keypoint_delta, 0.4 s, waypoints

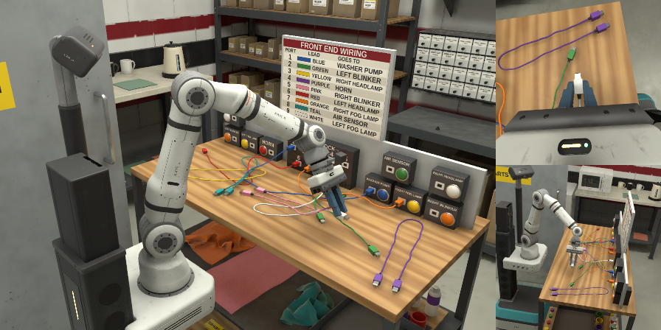R 264 649 1124, 38 84 -39, -73 2 -68, 17. Base. Camera 748, 0 41 91, 100 0 0

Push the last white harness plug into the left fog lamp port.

R399483502501501514533500531 B500500500
